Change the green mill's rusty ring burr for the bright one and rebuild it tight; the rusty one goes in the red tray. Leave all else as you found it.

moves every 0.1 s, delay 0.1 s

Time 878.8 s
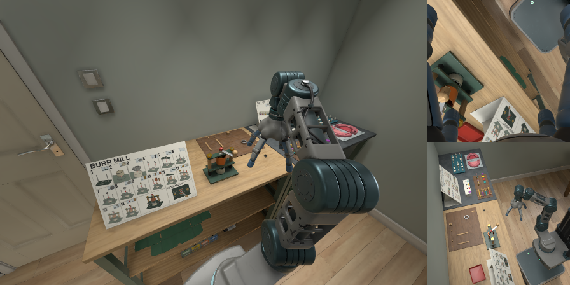C534 R553589359500600500418500443161t500407658i593500658m500593658r407500658e553553293 E465535

hold
E510508
E533526
E560547
E574558
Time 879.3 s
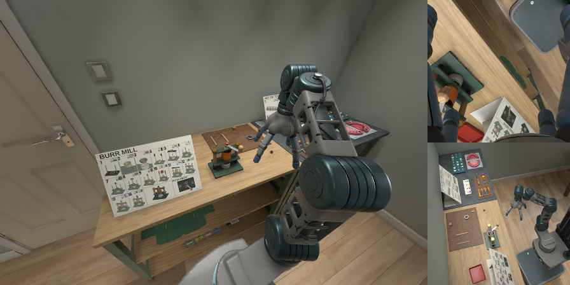C538 R562587355500600500414500450161t500407658i593500658m500593658r407500658e557552289 E470538

E565551
hold
hold
hold
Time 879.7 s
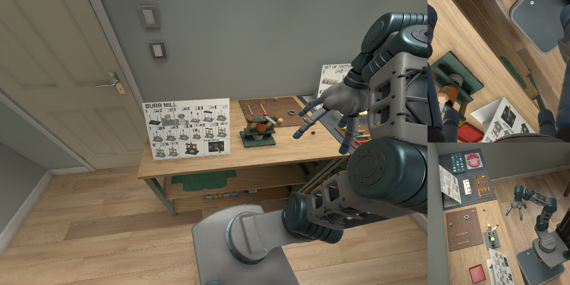C549 R593583337500600500404500473161t500407658i593500658m500593658r407500658e571547275 E485550

hold
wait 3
R500499500
R500494500e500494500
R500486500e500485500
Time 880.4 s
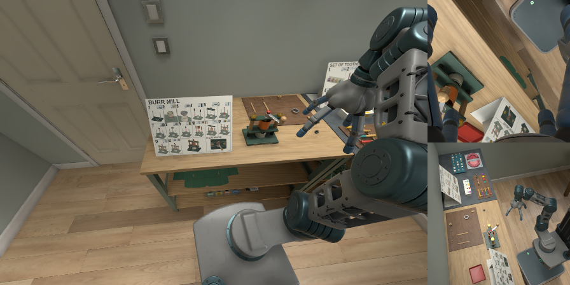C550 R593583337500600500403500474161t500407658i593500658m500593658r407500658e571547275 E485550

R500478500e500479500
R500473500e500478502
R500474500e500478502
R500477500e500478501
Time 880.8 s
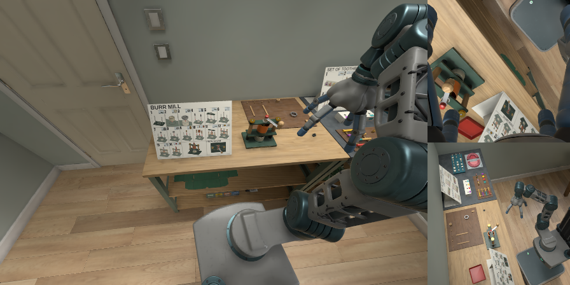C550 R593581337500600500403500474161t500407658i593500658m500593658r407500658e571547275 E485550

R500478500e500478500
R500478500e500478500
R500480500e500478499
R500485500e500479497
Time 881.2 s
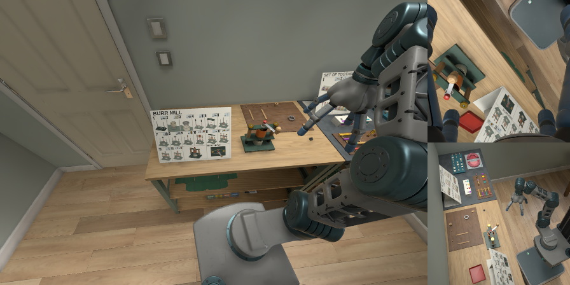C550 R593582337500600500403500474161t500407658i593500658m500593658r407500658e571547275 E485550

R500492500e500486497
hold
hold
hold
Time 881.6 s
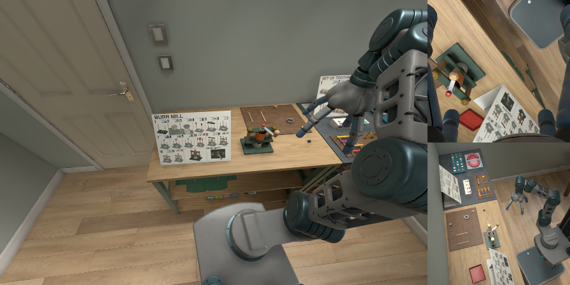C550 R593583337500600500403500474161t500407658i593500658m500593658r407500658e571547275 E485550

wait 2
R499500500
B500500499
R499500501 B500500497
B500500496
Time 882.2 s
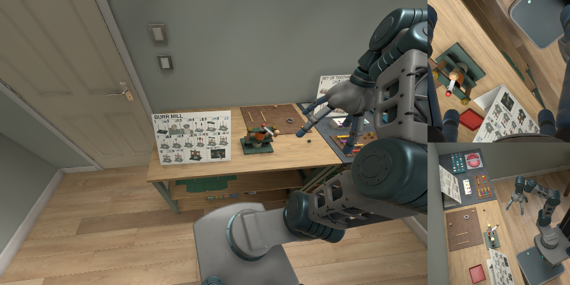C550 R593583337500600500403500474161t500407658i593500658m500593658r407500658e571547275 E485550

R499500501500499500500 B500500494
R498500501 B500500493
R497499502500499500500 B500500493
R496499503500499500500 B500500492
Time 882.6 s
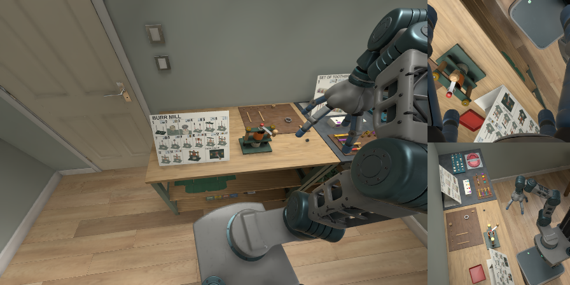C550 R592583337500600500404500473161t500407658i593500658m500593658r407500658e571547275 E485550

R496500503500498500500 B500500491
R495500503 B500500490
R495500503500498500500 B500500489
R494500504500498500500 B500500488
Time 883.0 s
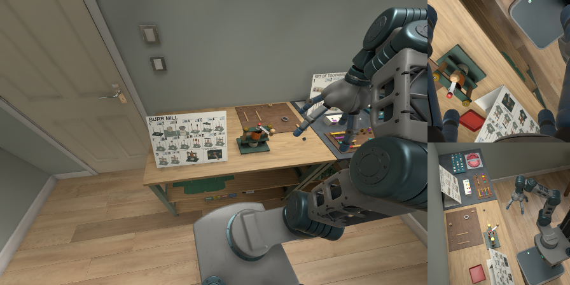C550 R590583339500600500404500471161t500407658i593500658m500593658r407500658e571547276 E485550

R494500504500498500500 B500500487
R493500505500498500500 B500500486
R492500505500497500500 B500500485
R491500505500497500500 B500500484
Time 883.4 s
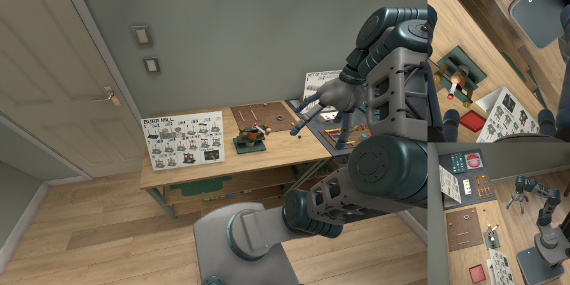C550 R588583340500600500405500468161t500407658i593500658m500593658r407500658e571547277 E485550

R491500505500497500500 B500500484
R491500506500497500500 B500500483
R490500506500497500500 B500500482
R489500506500497501500 B500500481
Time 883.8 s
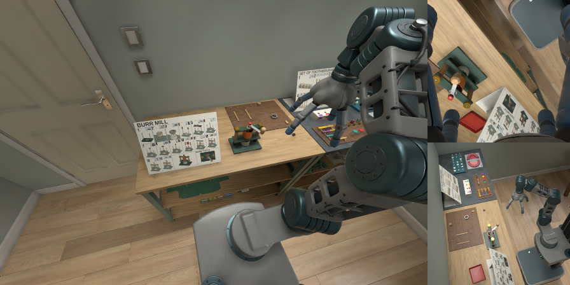C550 R583583343501600500407501463161t500407658i593500658m500593658r407500658e571547278 E485550

R489500506500496501500 B500500480
R488500506500496500500 B500500480
R487499506500496500500 B500500479
R487499506500496500500 B500500479
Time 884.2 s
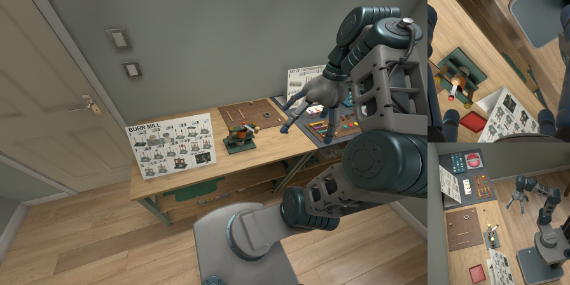C550 R579583345500600500409500459161t500407658i593500658m500593658r407500658e570547280 E485550

R487500506500496500500 B500500478
R486500506500496500500 B500500478
R485500506500495500500 B500500477
R485500506500495500500 B500500477
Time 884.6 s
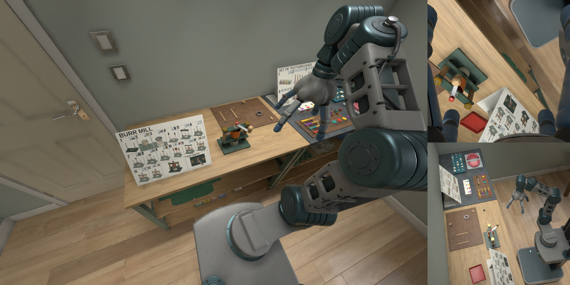C550 R572583348501600500412500452161t500407658i593500658m500593658r407500658e570547282 E485550

R485500506500495501500 B500500476
R485500506500495501500 B500500476
R484500505500495500500 B500500475
R484500505500495500500 B500500475
